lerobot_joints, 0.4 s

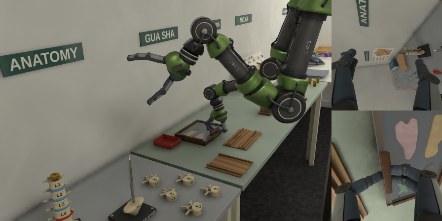R joints 15 11 60 1 -95 2, 474 -329 28, 25 -8 -97, 92 -29 26, 10, tips 0 -14 128, 12 13 129, -12 13 129. L joints 17 5 135 1 -109 0, 570 371 504, 91 28 -32, -30 -10 -95, 126, tips 0 75 145, 12 -74 147, -12 -74 147. Torso joints 832. Base. Camera 196 1210 722, 32 -89 -33, -95 -32 -6
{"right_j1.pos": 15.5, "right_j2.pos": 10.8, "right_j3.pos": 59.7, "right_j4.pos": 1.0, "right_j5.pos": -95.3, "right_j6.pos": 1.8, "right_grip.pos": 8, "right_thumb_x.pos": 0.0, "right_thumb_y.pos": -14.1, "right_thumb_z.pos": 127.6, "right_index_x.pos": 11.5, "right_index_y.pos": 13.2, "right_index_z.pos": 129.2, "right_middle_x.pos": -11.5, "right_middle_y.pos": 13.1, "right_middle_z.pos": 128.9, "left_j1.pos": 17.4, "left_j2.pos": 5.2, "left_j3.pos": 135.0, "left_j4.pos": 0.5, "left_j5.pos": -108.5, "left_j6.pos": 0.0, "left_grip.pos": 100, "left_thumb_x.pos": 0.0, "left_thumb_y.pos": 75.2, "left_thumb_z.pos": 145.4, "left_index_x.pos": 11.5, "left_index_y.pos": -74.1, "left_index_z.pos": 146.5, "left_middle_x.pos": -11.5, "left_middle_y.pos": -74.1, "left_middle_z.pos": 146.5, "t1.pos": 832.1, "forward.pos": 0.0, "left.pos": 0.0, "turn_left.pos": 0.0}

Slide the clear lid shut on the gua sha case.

{"right_j1.pos": 15.5, "right_j2.pos": 11.2, "right_j3.pos": 59.3, "right_j4.pos": 0.9, "right_j5.pos": -95.2, "right_j6.pos": 1.7, "right_grip.pos": 0, "right_thumb_x.pos": 0.0, "right_thumb_y.pos": -10.3, "right_thumb_z.pos": 124.9, "right_index_x.pos": 11.5, "right_index_y.pos": 8.6, "right_index_z.pos": 127.2, "right_middle_x.pos": -11.5, "right_middle_y.pos": 9.0, "right_middle_z.pos": 127.2, "left_j1.pos": 17.4, "left_j2.pos": 5.2, "left_j3.pos": 134.9, "left_j4.pos": 0.5, "left_j5.pos": -108.5, "left_j6.pos": 0.0, "left_grip.pos": 100, "left_thumb_x.pos": 0.0, "left_thumb_y.pos": 75.2, "left_thumb_z.pos": 145.4, "left_index_x.pos": 11.5, "left_index_y.pos": -74.1, "left_index_z.pos": 146.5, "left_middle_x.pos": -11.5, "left_middle_y.pos": -74.1, "left_middle_z.pos": 146.5, "t1.pos": 832.2, "forward.pos": 0.1, "left.pos": -0.1, "turn_left.pos": 0.0}
